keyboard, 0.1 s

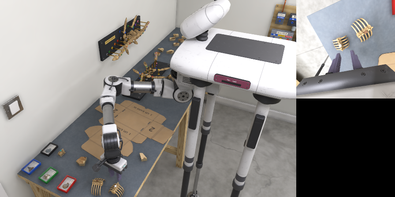R -156 974 726, 0 100 1, -84 0 55, 30. Base. Camera 1062, -1 60 80, 100 1 0

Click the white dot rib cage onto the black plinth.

> f1 s7 q1
